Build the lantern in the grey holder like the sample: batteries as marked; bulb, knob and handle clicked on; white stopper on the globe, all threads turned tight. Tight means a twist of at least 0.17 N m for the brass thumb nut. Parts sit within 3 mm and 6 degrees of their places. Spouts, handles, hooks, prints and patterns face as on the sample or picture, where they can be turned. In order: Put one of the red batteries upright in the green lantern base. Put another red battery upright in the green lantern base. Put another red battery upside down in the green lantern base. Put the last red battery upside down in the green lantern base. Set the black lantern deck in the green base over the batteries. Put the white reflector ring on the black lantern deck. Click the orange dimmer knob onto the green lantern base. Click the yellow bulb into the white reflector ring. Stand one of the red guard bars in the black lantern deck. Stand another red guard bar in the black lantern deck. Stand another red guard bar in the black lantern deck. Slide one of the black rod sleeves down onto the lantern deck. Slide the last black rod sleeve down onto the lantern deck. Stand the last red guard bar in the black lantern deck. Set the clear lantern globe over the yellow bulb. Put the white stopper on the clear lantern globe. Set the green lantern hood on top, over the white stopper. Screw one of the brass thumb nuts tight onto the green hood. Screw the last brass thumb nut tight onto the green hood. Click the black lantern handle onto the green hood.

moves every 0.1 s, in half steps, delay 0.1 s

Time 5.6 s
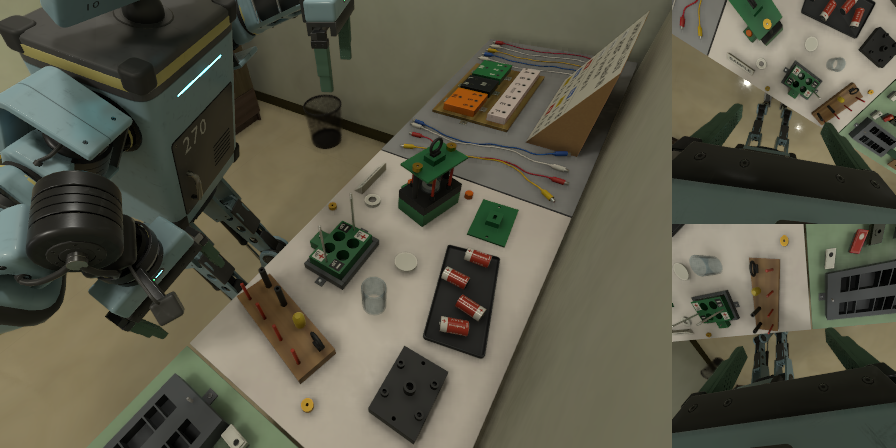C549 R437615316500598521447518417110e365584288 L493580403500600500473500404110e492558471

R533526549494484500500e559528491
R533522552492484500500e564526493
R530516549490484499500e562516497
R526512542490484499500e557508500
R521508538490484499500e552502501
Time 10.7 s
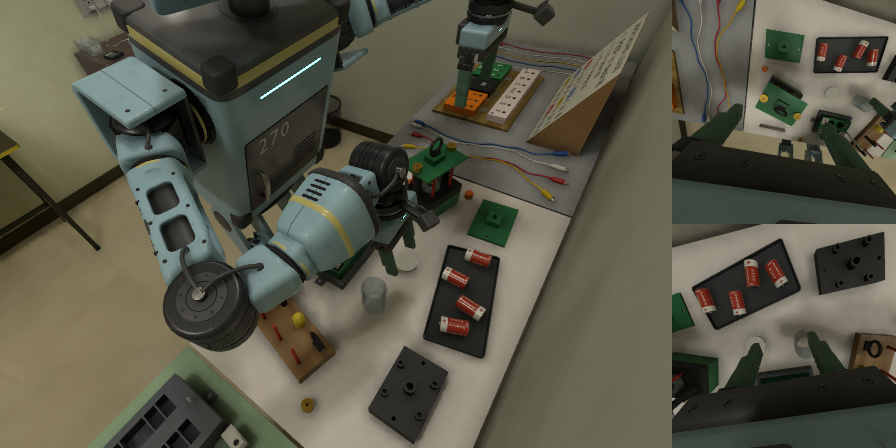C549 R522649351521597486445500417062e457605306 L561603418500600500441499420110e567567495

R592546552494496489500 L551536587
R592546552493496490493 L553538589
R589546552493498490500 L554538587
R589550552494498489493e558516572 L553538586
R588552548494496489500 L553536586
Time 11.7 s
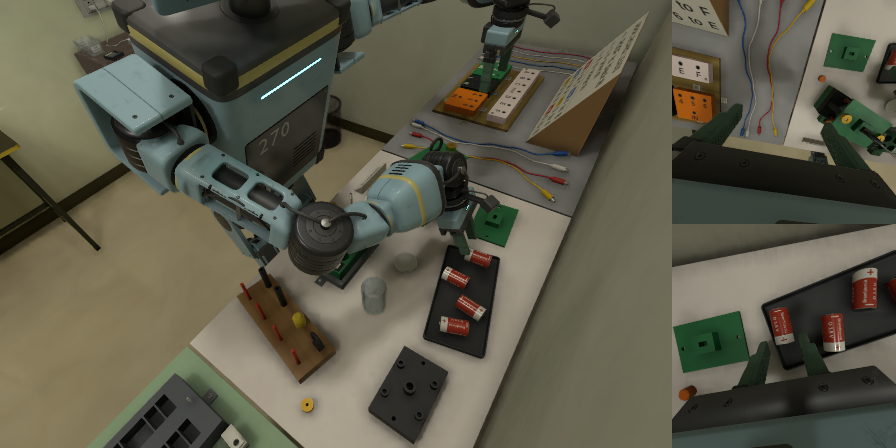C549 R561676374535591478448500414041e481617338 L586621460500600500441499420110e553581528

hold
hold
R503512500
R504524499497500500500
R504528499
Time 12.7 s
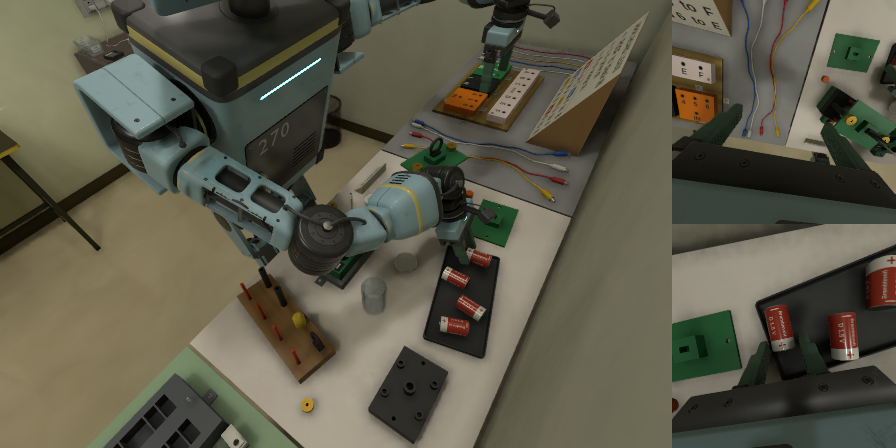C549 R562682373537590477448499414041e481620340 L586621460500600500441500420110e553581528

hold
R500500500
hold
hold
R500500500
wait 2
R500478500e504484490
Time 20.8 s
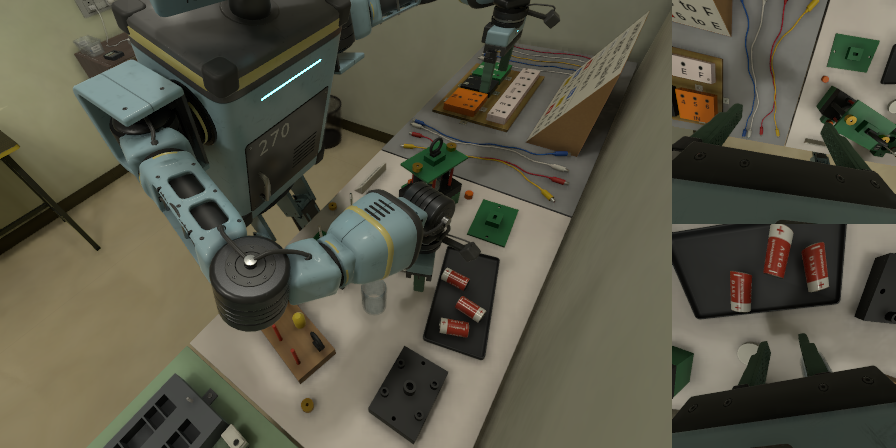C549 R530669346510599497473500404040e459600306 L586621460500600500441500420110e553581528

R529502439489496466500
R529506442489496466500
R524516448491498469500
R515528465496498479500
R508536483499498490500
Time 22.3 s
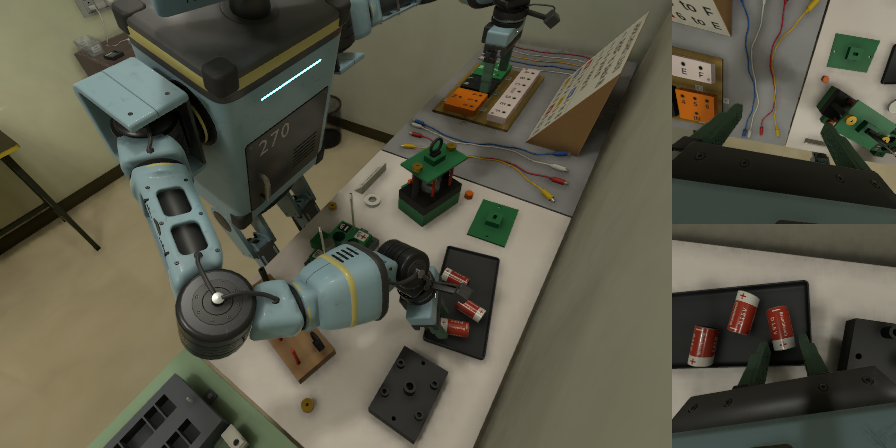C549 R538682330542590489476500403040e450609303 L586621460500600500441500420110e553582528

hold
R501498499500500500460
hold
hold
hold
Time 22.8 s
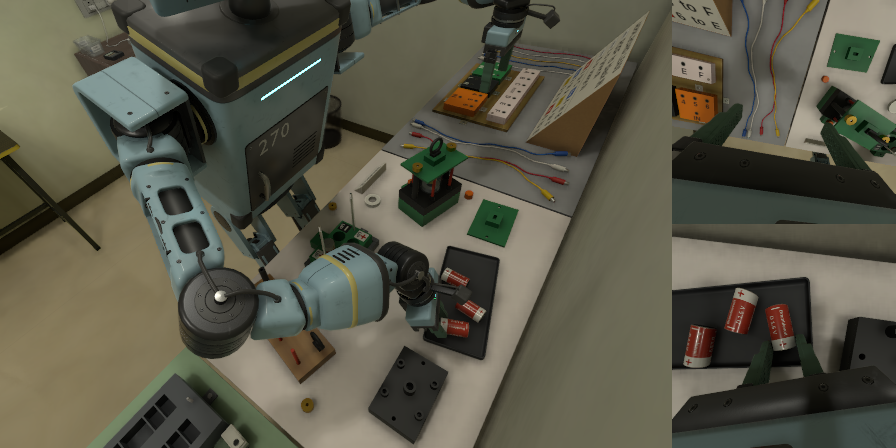C549 R538682330542590489476499403030e450608302 L586621460500600500441500420110e553581528

hold
hold
R500476500
R497454503500500503500
R489450514503502511500
R479462527506504523500
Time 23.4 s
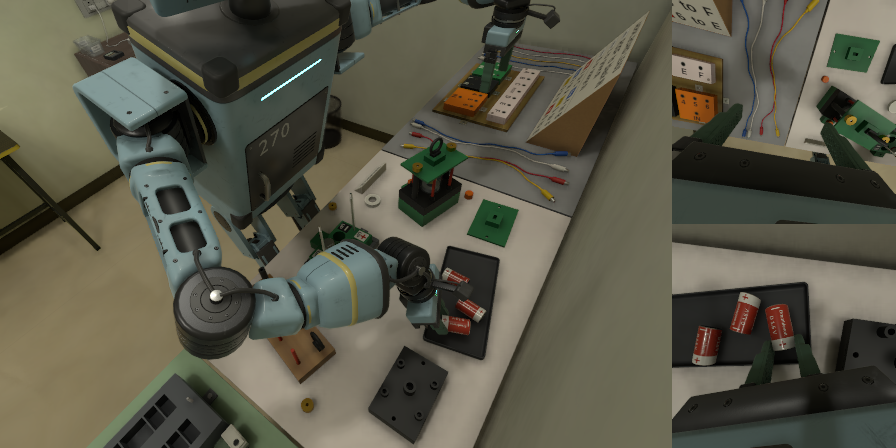C549 R538676330540591489476499403029e450604301 L586621460500600500441500420110e553581528

R469474537509506531500
R462482541510508535500
R461488545511508537500
R461490545513508538500e533488518
R459490547513508538500e533490518
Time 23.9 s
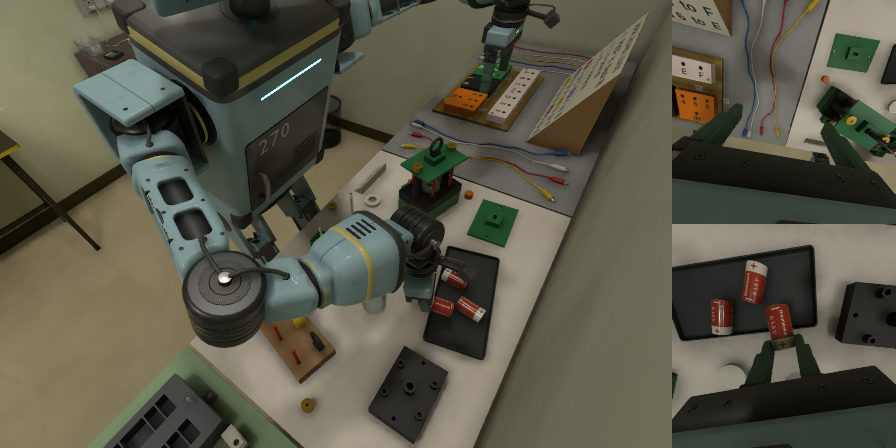C549 R528671340510599496470500405029e458600305 L586621460500600500441500420110e553581528

R459488547511508537500e528496520
R461488545513508535500e526504520
R461486545516508535500e523506520
R459488544514508537500e523510520
R461484545514506537500e521510518
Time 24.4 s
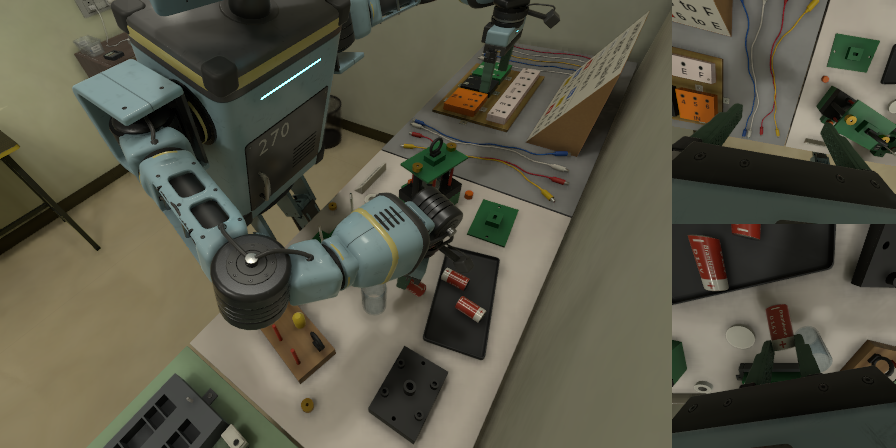C549 R517667353477597509463500407029e465600310 L586621460500600500441500420110e553581528

R461486548516506535500e518514518
R462484547516508535500
R462482544516508535500
R461484545519508535500
R462484547519508535500
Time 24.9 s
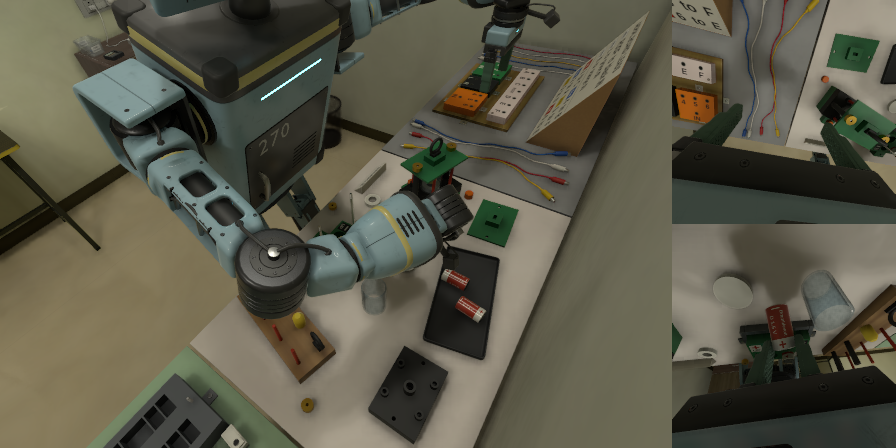C549 R506663365448582524457500410029e469606315 L586621460500600500441500420110e553581528

R465482547517508534500
R465480547517508534500
R463482545520508534500
R465488544520508531500e499528513
R470496538517506528500
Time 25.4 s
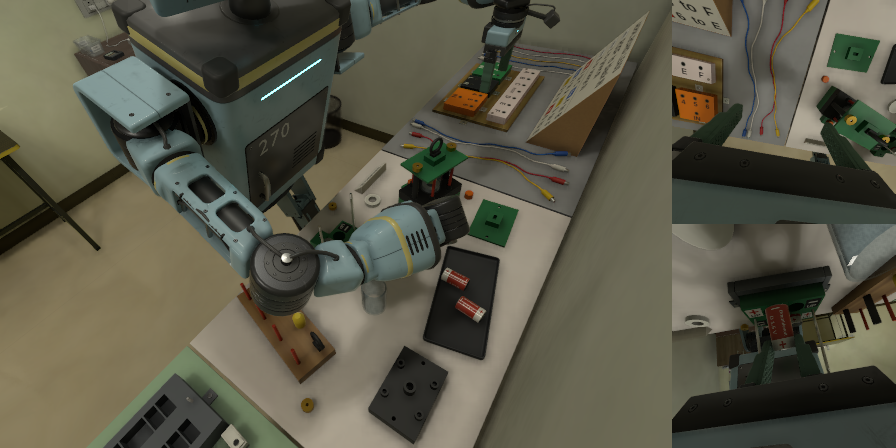C549 R497659377428556541451500413029e469613319 L586621460500600500441500420110e553581528

R480512526511504520500
R489528514506502511500
R494522506
hold
hold
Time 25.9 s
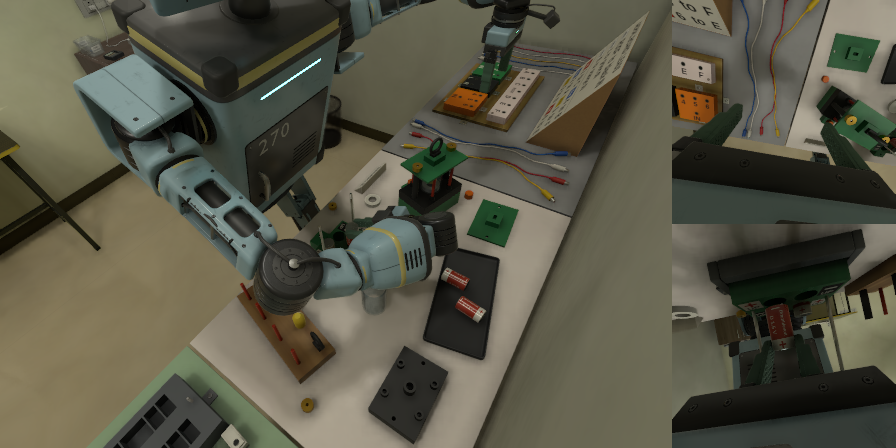C549 R493662382423543547448500414029e469619322 L586621460500600500441500420110e553581528

hold
R500508500500502500500
R499520501501502499500
R499530501
R500536500
R500538500
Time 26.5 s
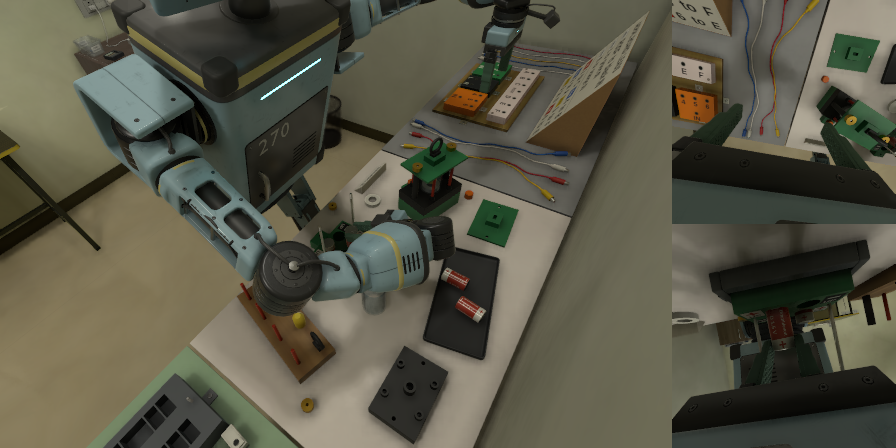C549 R493666382423543548447501415029e469621323 L586621460500600500441500420110e553581528

R499538501
R497532500
R496526501
R496516501
hold
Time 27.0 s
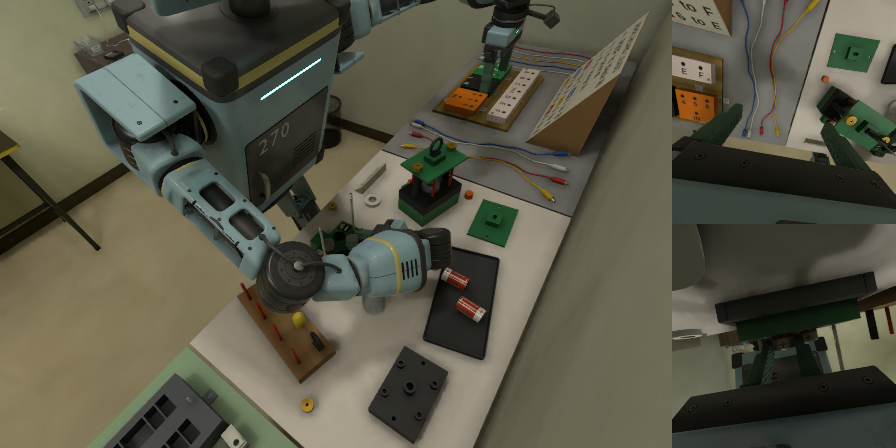C549 R493673383423543548447501415029e469624326 L586621460500600500441500420110e553581528

hold
hold
R497506500
R500502500499500499510
R500500500499500499509
hold
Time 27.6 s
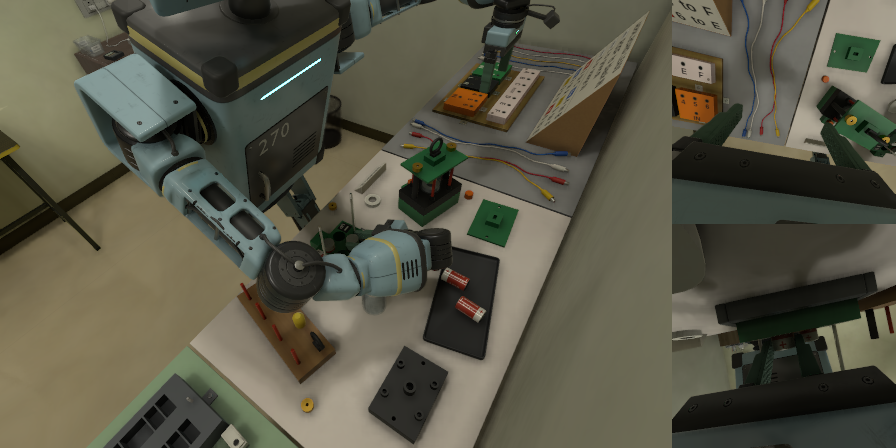C549 R493673383423543548447500415039e469624326 L586621460500600500441500420110e553581528

hold
hold
hold
R500480500 L497504489500508500500
R500458497499500499500e500474480 L494510477499520499495
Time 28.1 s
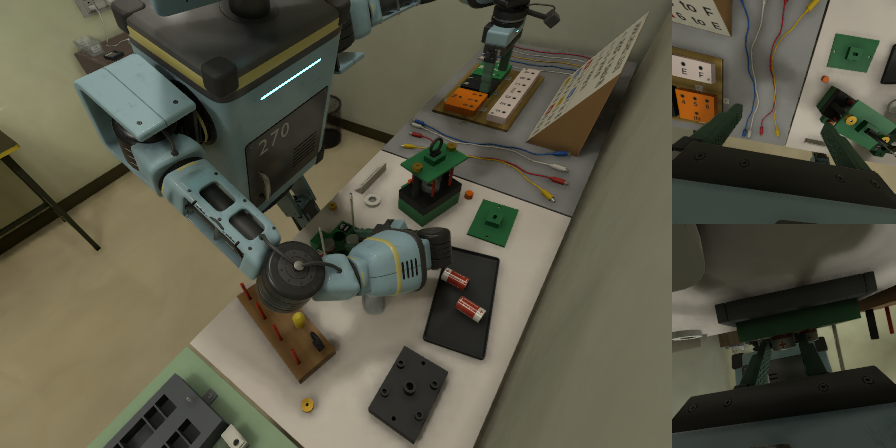C549 R493672383423543548447500415038e468623325 L586621459500600500439500421110e553581527

R496442484497500494500e491462463 L490514465499530499500e513492484
R489440466494500489500e477456449 L489518458499536499493
R479444442490500482500e460448435 L487518453499538499500
R470452422486500477500 L486518455499538499496
R467456411483500475500 L484518453499538499500
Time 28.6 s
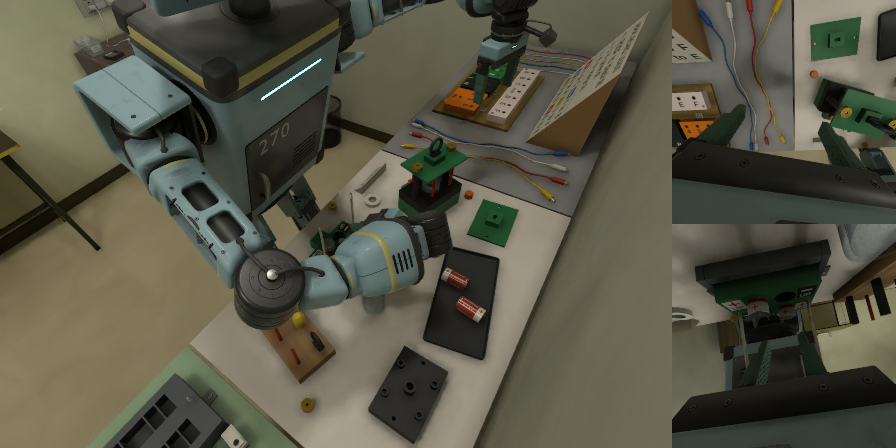C549 R488657371430557544447501415038e460611310 L583625448501600498417500444098e558580521

R467458408483500472500 L486520452499540499497
R467458408482500470500 L487520453497540500500
R467458408482498473500 L486518455497540500497
R469458410482498473500 L486518455496538499500
R469458410483500472500e411448465 L487518453497538500497
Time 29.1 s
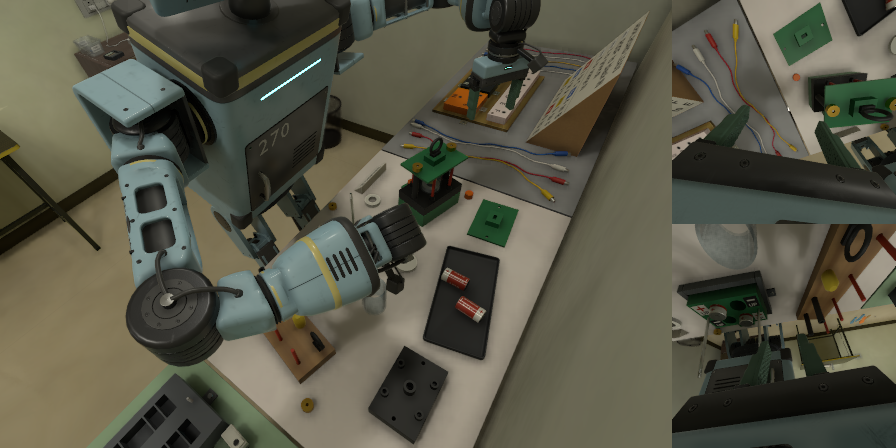C549 R479646347449580532448501415038e438597295 L579631436501600496402500478092e563581513

R467458408483500472500 L487518453499538499500
R469458407482500473500 L486518455499538499496
R470456408480500472500 L486518455497540500500e514500466
R469456410480500472500 L486518455497540500497e514498463
R467456408482498473500 L487518453497538500500
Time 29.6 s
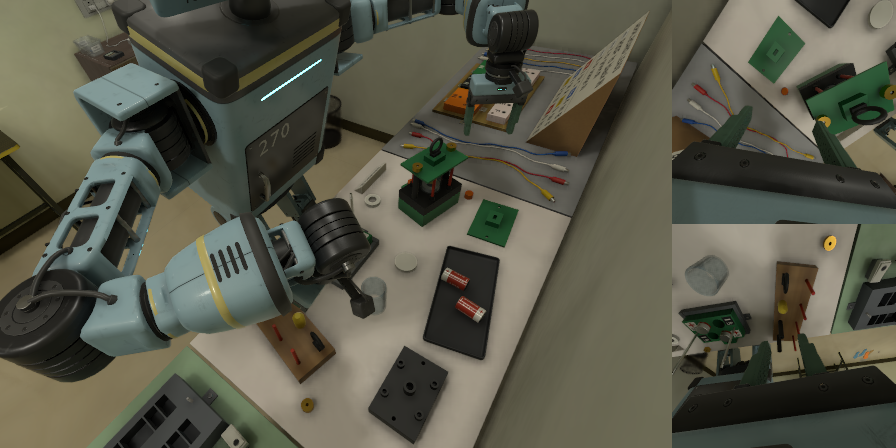C549 R471634322473595517448501415038e412586290 L576635423499600494401500515082e567581503

R469456407482498473500 L486520455499538501497
R471454407482500473500 L487518453497538500500
R471456412482500473500 L486518455497538500497
R476464431486500477500 L486518455499540501500
R483476452490500484500 L486518455499540501496
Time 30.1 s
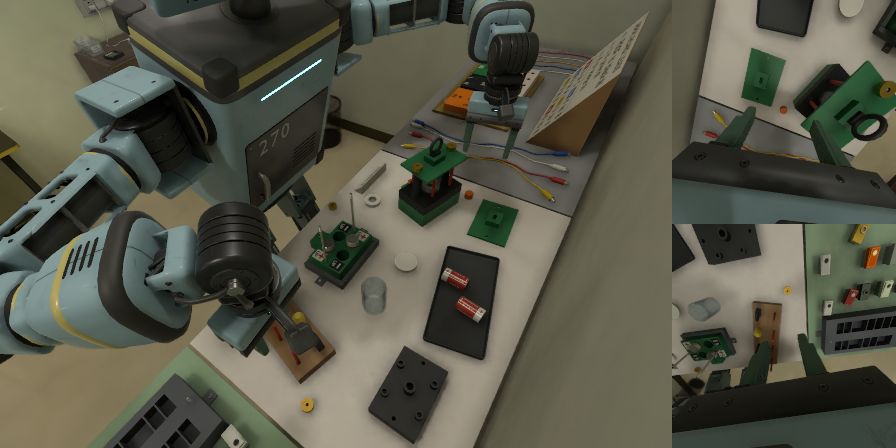C549 R463622299497600502449500414038e389583294 L572640411496600493413500550076e570584491

R493488473 L486520455497538503500
R499496490 L487520453496538501497
L486518455499538501500e504504453
L484518456499540501497e503502452
L486518455499540501500
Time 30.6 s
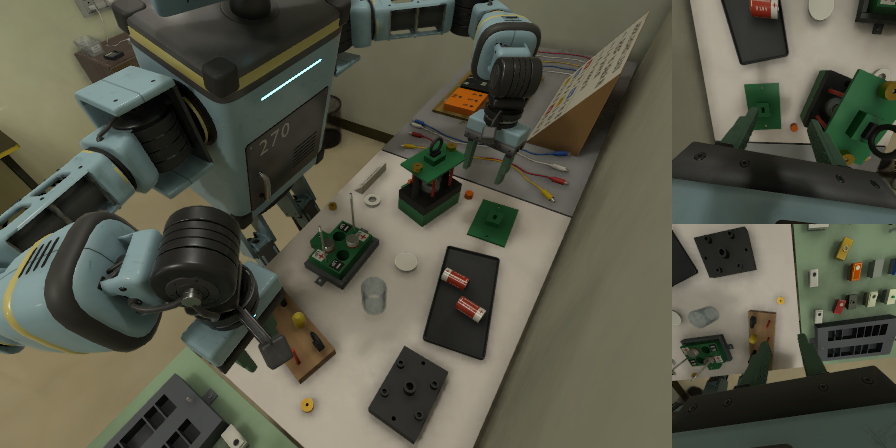C549 R462621296500600500449500414038e387582295 L568645399492599494437500578066e572586479

L486522455499538501497
L487518456499538501500
L487518456499538501496
L486518455499538501500
L486518455499540501497
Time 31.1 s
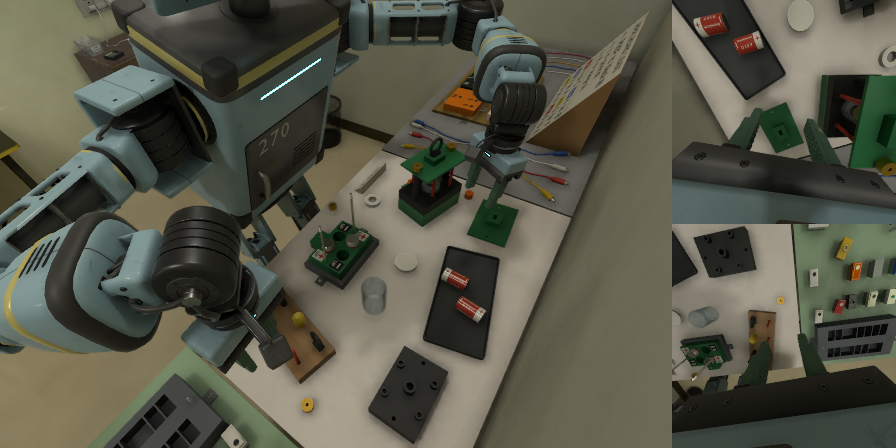C549 R462621296500600500448500414038e387583295 L564651387488599497469500595059e571589465

L484518456499540501500
L484518456499538501497
L486518455500538503500e487506445
L487518456500538503497e486504443
L487518456499538501500
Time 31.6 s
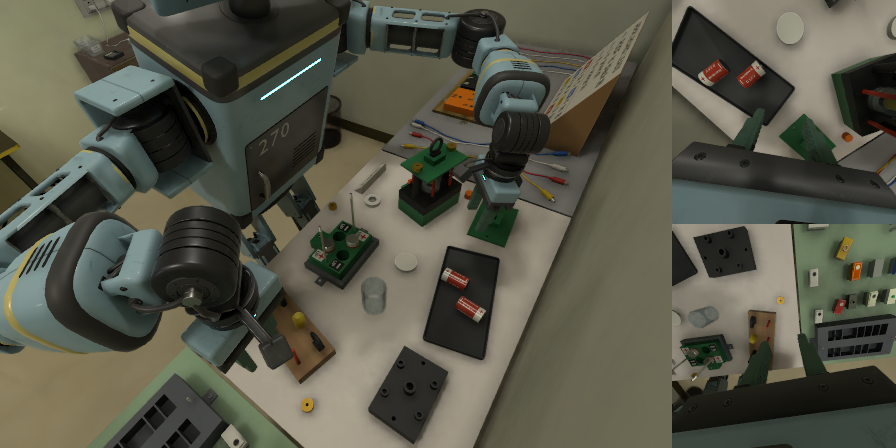C549 R462621296500600500448500414038e387583295 L561656374485599501505500600050e568592450

L486520458499540501496
L486520458501540501500
L487520456501538501497
L487522456501538501500
L487530456501540501497
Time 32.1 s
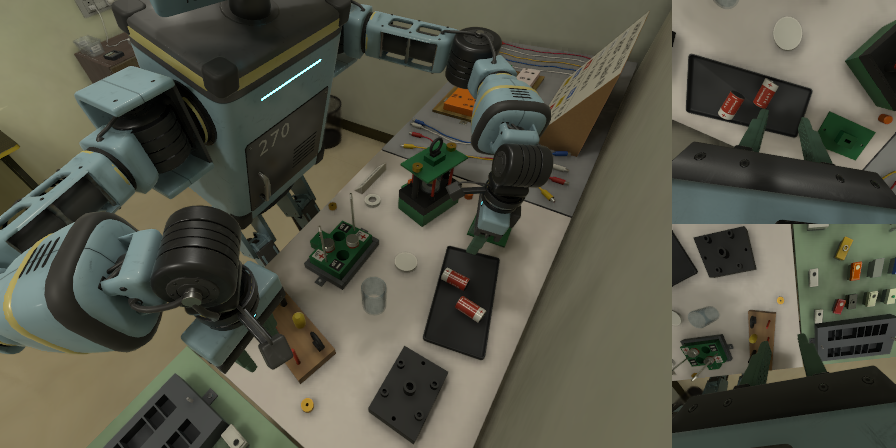C549 R462621296500600500448500414038e387583295 L557661363485599507540499591043e561596435

L489548458499538501500
L489564463499532501500
L493566476500520500500
L497554489500510500500e474522477
L500532497
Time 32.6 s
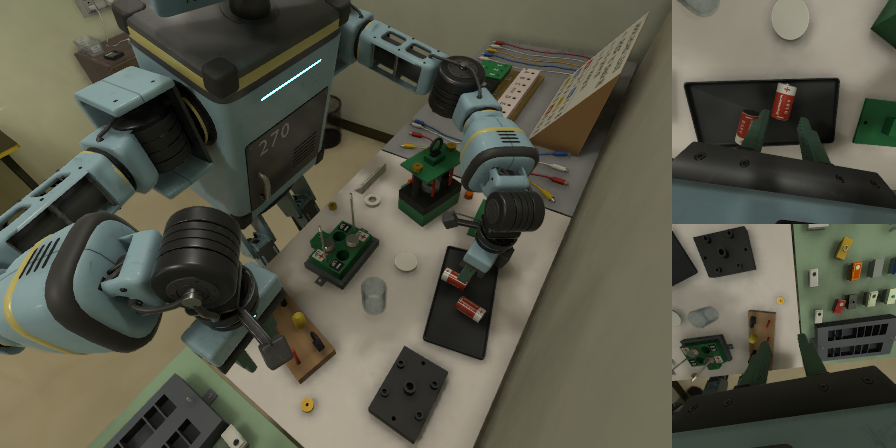C549 R462621296500600500448500414038e387583295 L555676355486598511562500579040e551604423

hold
hold
hold
L500516497499500499500
L500534494499500496500
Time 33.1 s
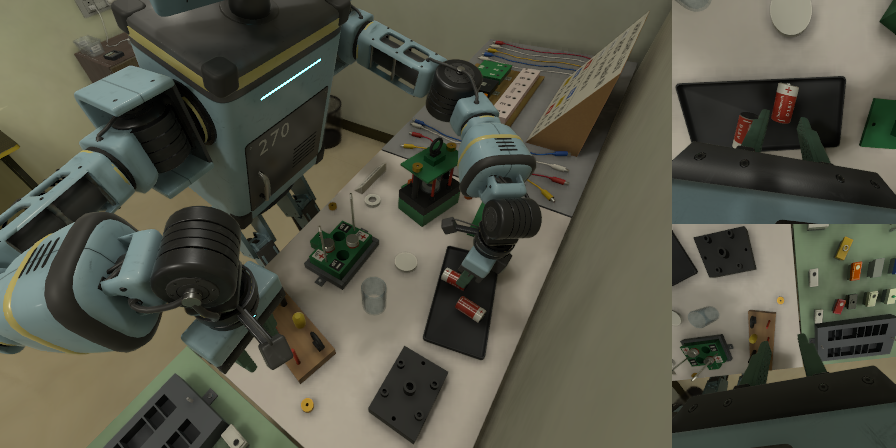C549 R462621296500600500448500414038e387583295 L555678355486598511562500579040e550605422

L499542496
L500536500
L500522500
L500508500
hold
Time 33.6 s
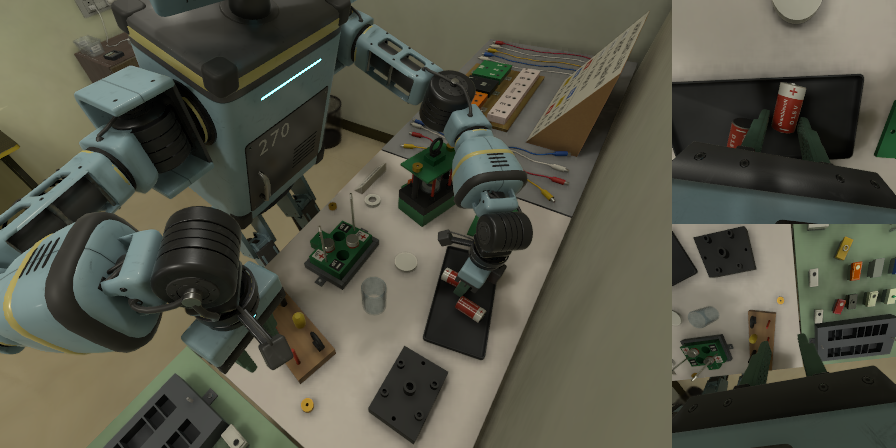C549 R462621296500600500448500414038e387583295 L555686354488599511562499579040e548609421

L500500500500500500460
hold
hold
hold
hold
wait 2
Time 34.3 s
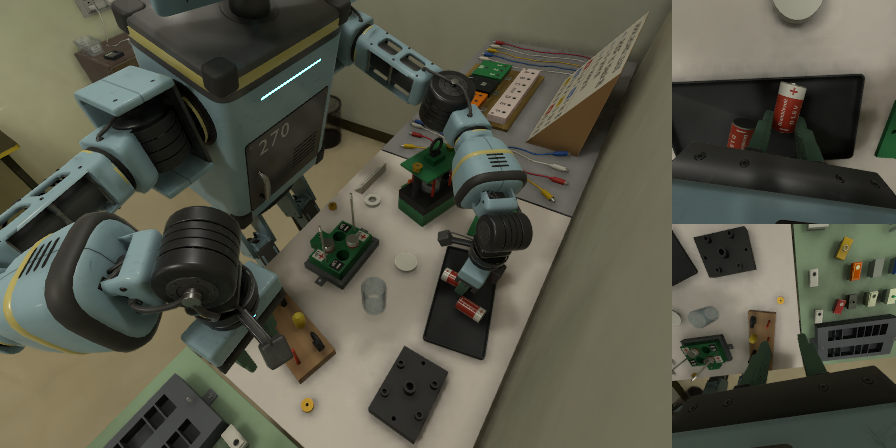C549 R462621296500600500448500414038e387583295 L555686354488599511562499579029e548609421

hold
L500482500
L500464500
L497458503
L494464506
L496476504
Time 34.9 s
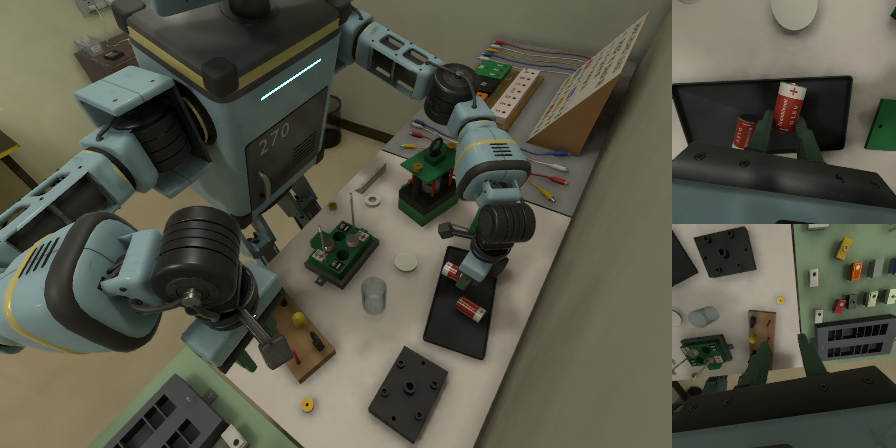C549 R462621296500600500448500414038e387583295 L554678355488599510562499579029e551605423

hold
hold
hold
B496502500
B485508500
R499498504499500499500 B472516500
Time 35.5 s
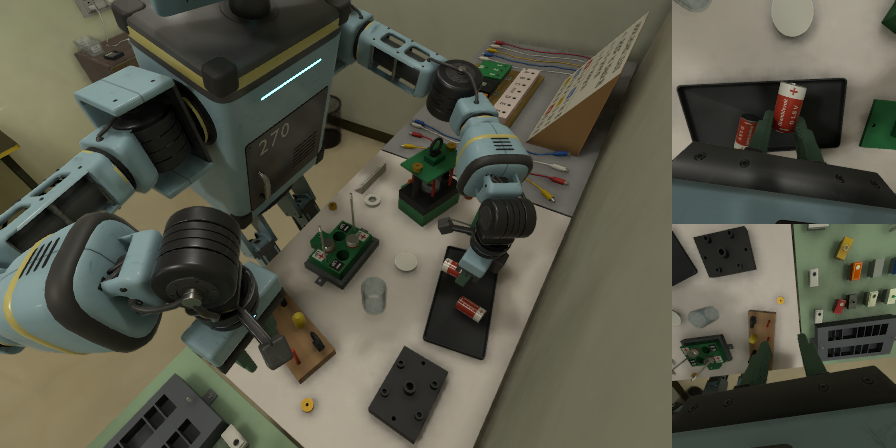C549 R462621296500600501448500414038e385583297 L553678355488599511562499579029e550605426

B463521500
B462521500
B470517500
B484509500
hold
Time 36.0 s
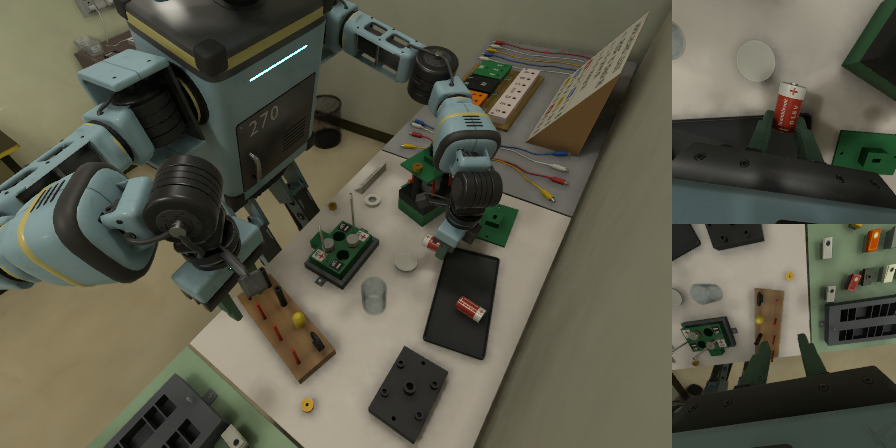C549 R453620316501600499448500414038e378583314 L545677375488599510562500579029e543605443

hold
hold
hold
hold
hold
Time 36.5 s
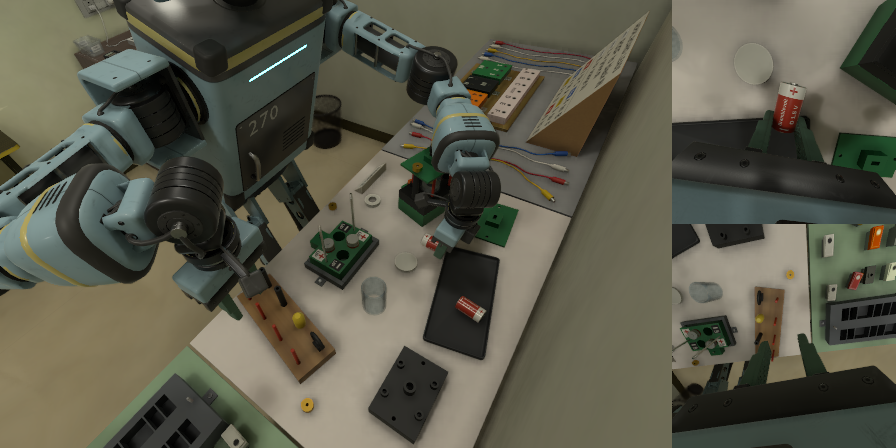C549 R454621315500600500448500414038e378583314 L545677374488599511562499579029e543605442

hold
hold
hold
L497474500
L493448496497502497500
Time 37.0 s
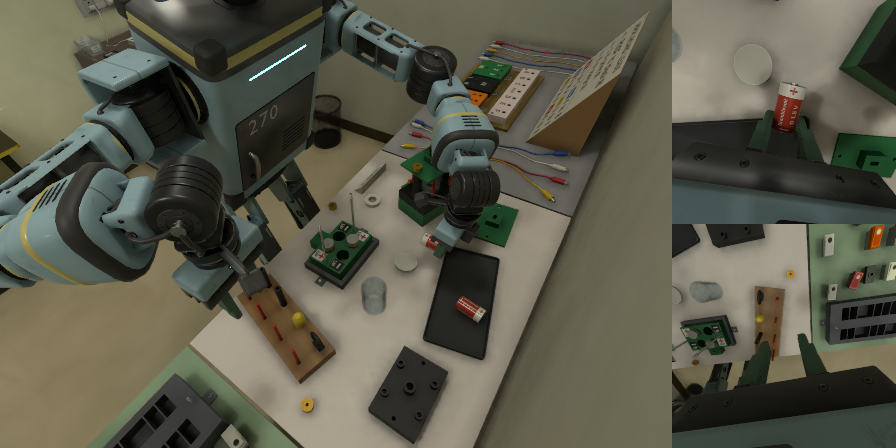C549 R454621315500600500448500414038e378583314 L545677374488599511562499579029e543604443

L484422487494506492500
L470412482490508487500
L459406473486512483500e513442504
L452412469482514479500e507442499
L445422465479516479500e499448493
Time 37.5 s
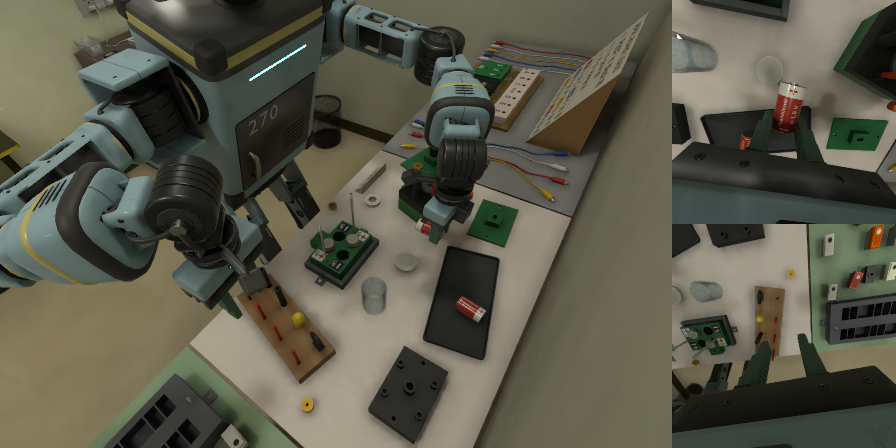C549 R454621315500600500448500414038e378583314 L538655369500600502567499574029e547590444

L442428462476518479500e491454489
L440434461476518479500e489458486
L440440461476516479500e486462483
L442448465474516480500e486468486
L445450470472518480500e489468492
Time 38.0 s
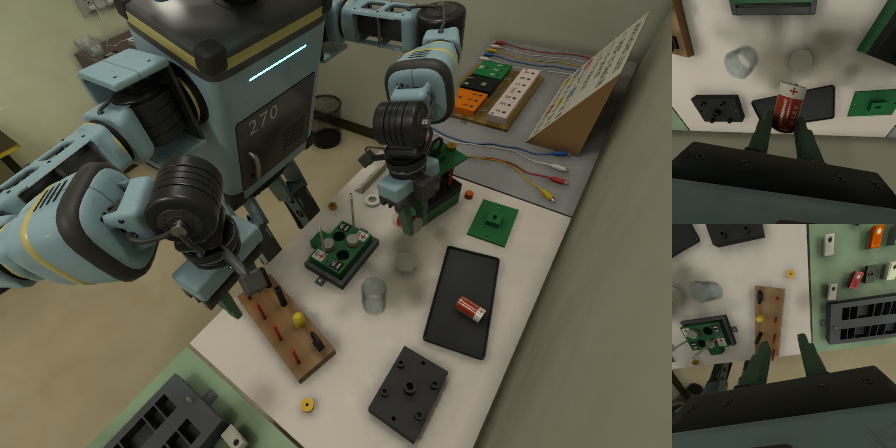C549 R454621315500600500448500414038e378583314 L522637359518596478578499563029e544579440

L448458479473518482500
L448466487473518482500
L450470496472518483500
L453478504470516485500
L456484513472516486500
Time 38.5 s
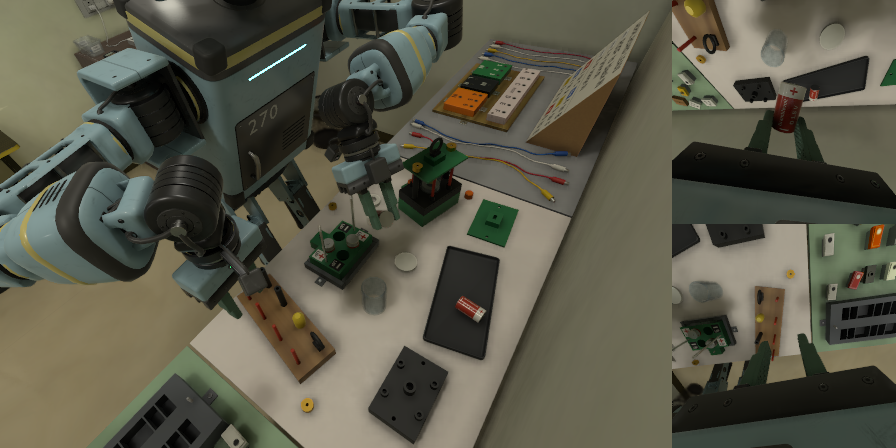C549 R454621315500600500448500414038e378583314 L509627355528582451587500549029e543574440

L459490521472518486500
L462498530470518487500
L465506538469516489500
L466514548469516489500
L468518555469518489500
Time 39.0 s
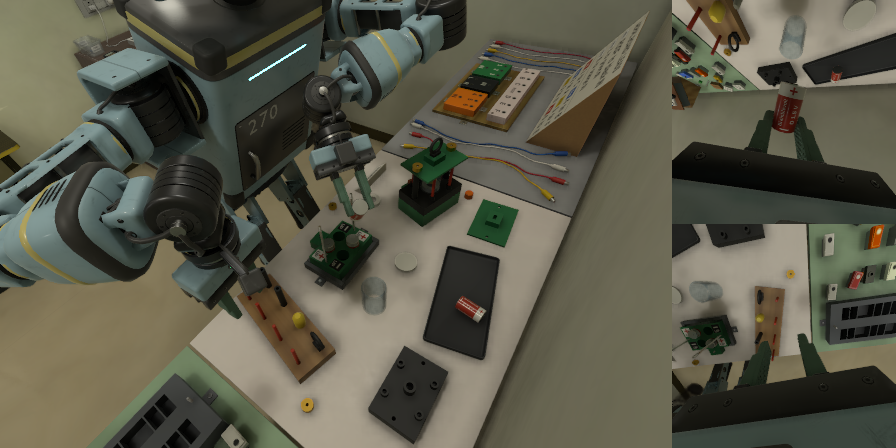C549 R454621315500600500448500414038e378583314 L498626362527561426594500535029e547577444

L468522558467518490500
L468528558467516490500
L468538558467516493500
L468548558467518493500
L470564552470516496500
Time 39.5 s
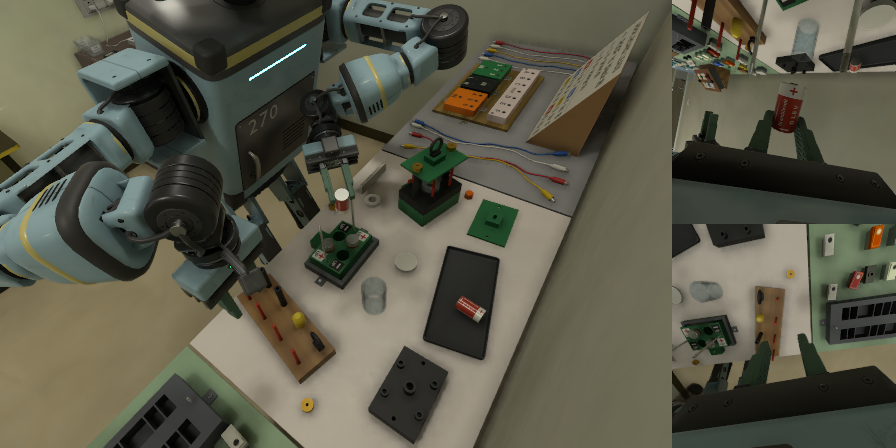C549 R454621315500600500448500414038e378583314 L489635378518534408598500519029e550593449

L475578545475512497500
L482590530482508499500e490606533
L490592516490506499500e493612555
L496580507e493594558
L500558503e492564545
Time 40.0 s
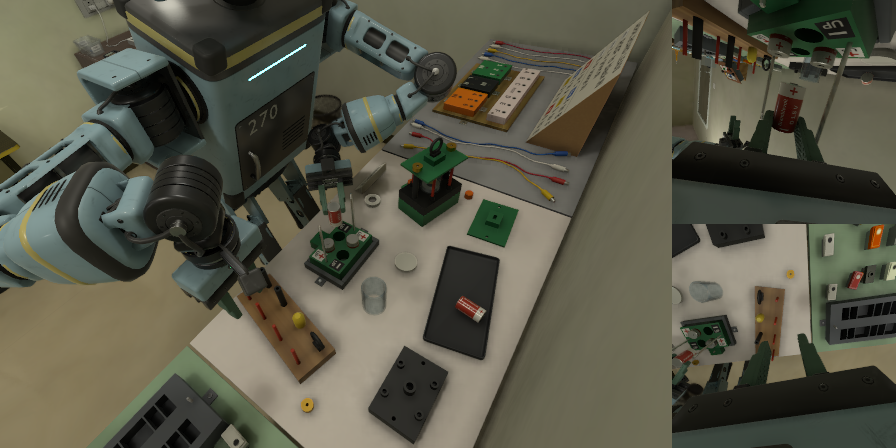C549 R454621315500600500448500414038e378583314 L484658387510518402599500510029e547620459

L501528499e493530524
hold
L500500500
hold
L500500500499500499500
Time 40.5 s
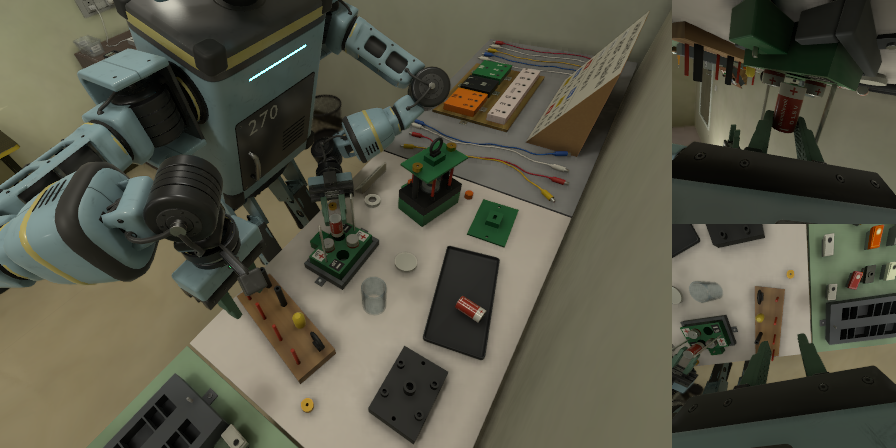C549 R454621315500600500448500414038e378583314 L484663387510518402600500510029e547624462

L503506497497494500500
L506512494497490500500e487530513
L504516496e489530520
L503518500e493524521
L501526501e492530525
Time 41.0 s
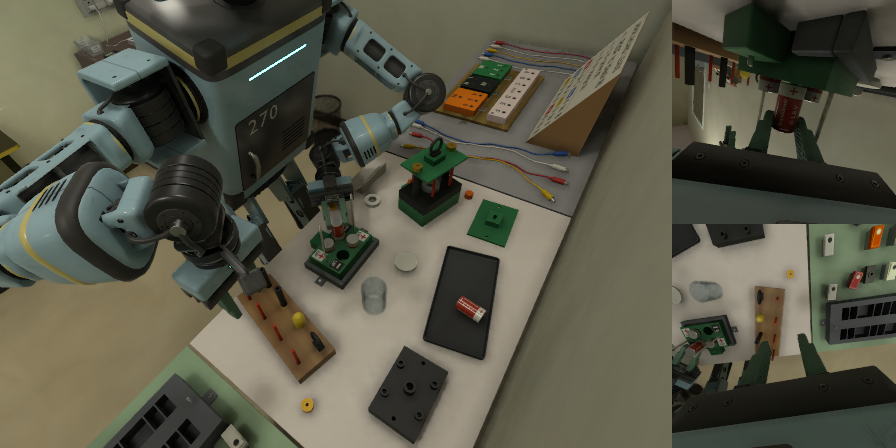C549 R454621315500600500448500414038e378583314 L485666387514517402599500514029e544630465

L500536500e487536530
L501538499e487528521
L501536499
L500530497
L500526497
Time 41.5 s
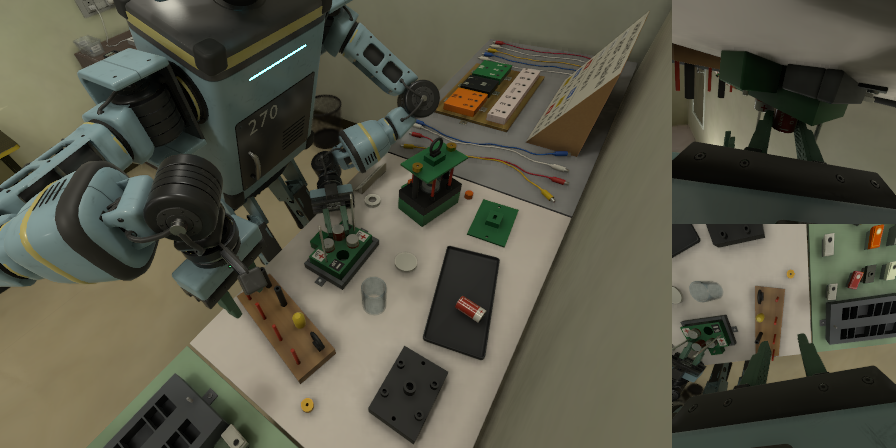C549 R454621315500600500448500414038e378583314 L485674387514516402599500514029e542636470

hold
hold
L501512499
L501514499
hold
hold
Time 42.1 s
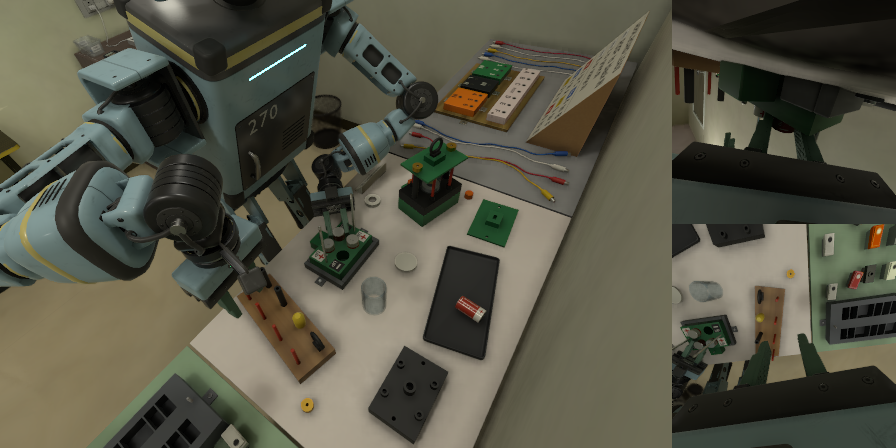C549 R454621315500600500448500414038e378583314 L485675387514515402599500514029e541636470

L500508500
L500502500503500500510
L500502500503500500508
L500500500
hold
hold
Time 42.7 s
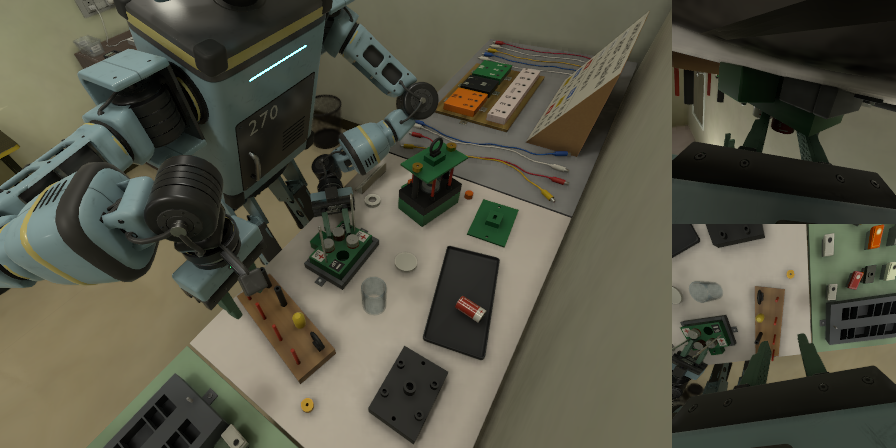C549 R454621315500600500448500414038e378583314 L485675387514516402599500514037e542636470

hold
L500482500
L500462500
L500446500e516476493
L500436500e518470490
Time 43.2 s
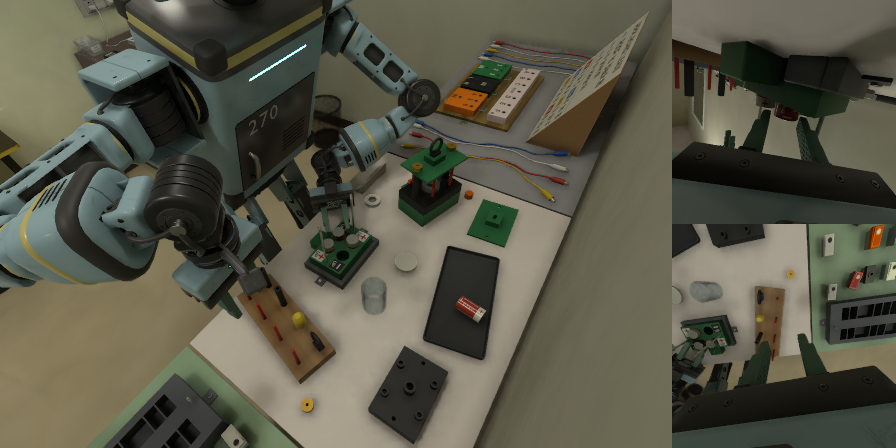C549 R454621315500600500448500414038e378583314 L485668387514516402599500514037e544633469

L500420500e518466490
L501410501e520464489
L500408500e518462484
L500412500e516464484
L500428500500500500500e511470486
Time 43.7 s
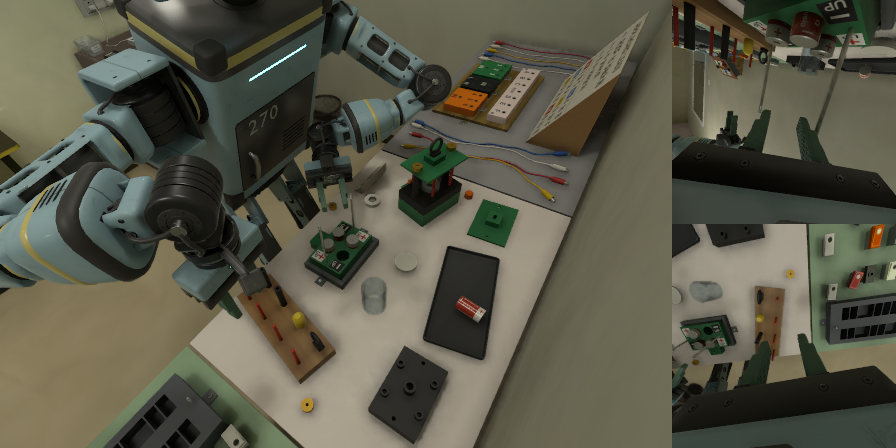C549 R454621315500600500448500414038e378583314 L485645387514516402599500514037e549624466

L500452500e507478490
L500476500
L500492500
hold
L500500500
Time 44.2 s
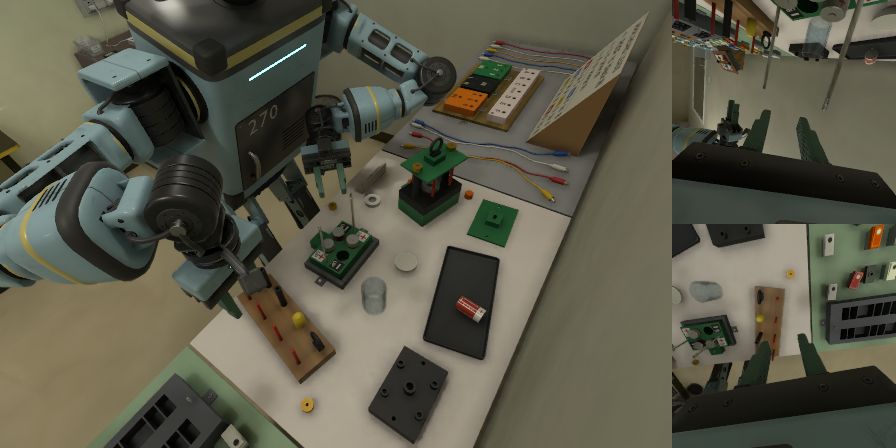C549 R454621315500600500448500414038e378583314 L485638387514517402599500514037e550621465

hold
B500495500
B501487500
B501479500
B501474500
B501471500
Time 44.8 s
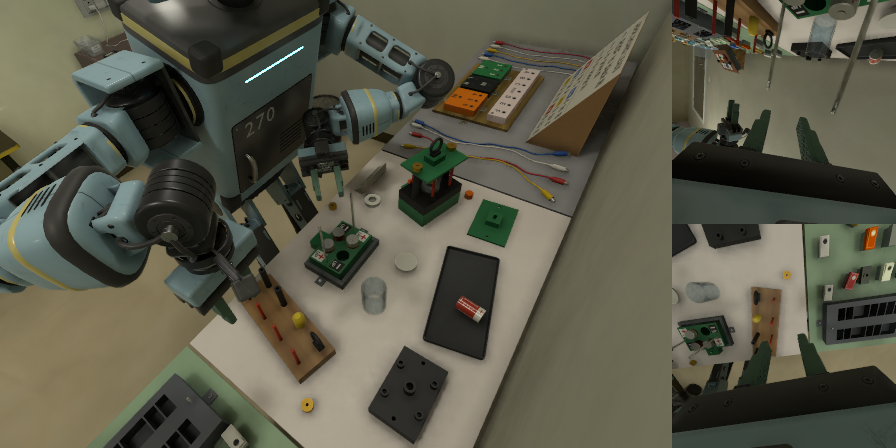C549 R450621310500600500448500414038e374583307 L481638382514517402599500514037e545621458

B501472500
B500476500
B500483500
B500491500
hold
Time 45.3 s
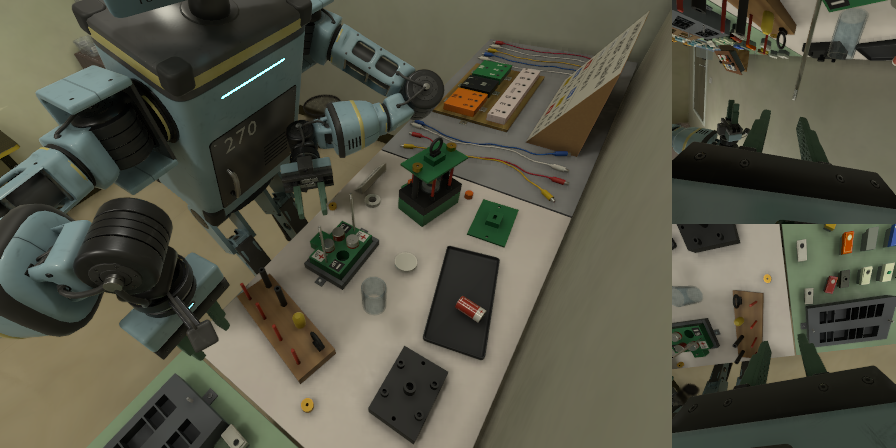C549 R442621299500600500448500414038e367583298 L474638371514517402599500514037e539621449

hold
hold
hold
hold
B501501500
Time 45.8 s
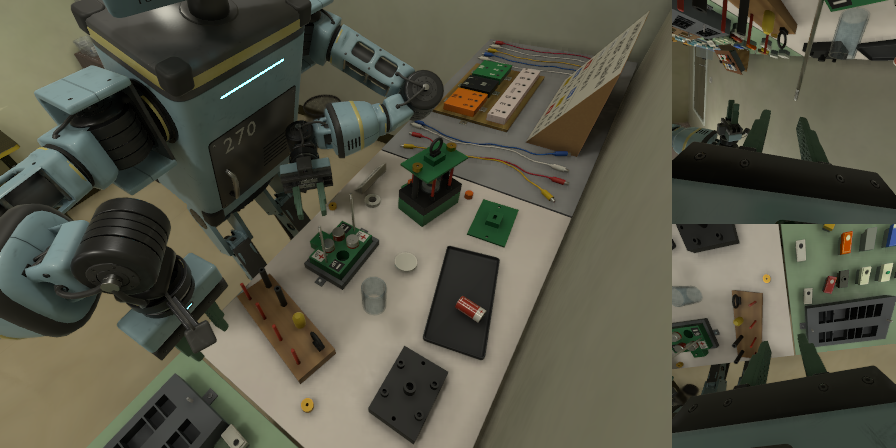C549 R443621300500600500448500414038e367583299 L474638371514517402599500514037e539621449

B507507500
B515515500
B520521500
B521521500
B516516500
